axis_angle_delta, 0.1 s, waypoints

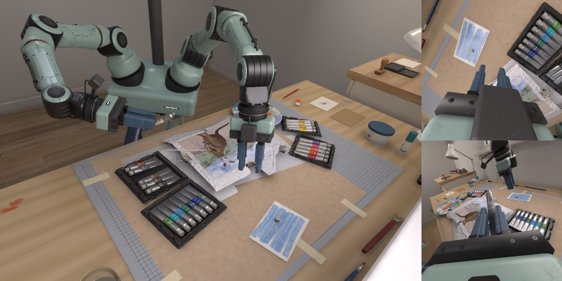R 445 120 177, -9 98 -16, 100 9 0, 18. L 522 384 135, 24 12 -96, -27 -95 -18, 30. Camera 1028 285 561, -81 -1 -59, -8 99 10

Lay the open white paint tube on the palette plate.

right position: 0.0 0.0 0.1; rotation: 0.83 0.20 -0.52 0.4; gripper: 1.5
left position: -1.0 -2.7 1.9; rotation: 0.12 0.31 -0.94 14.1
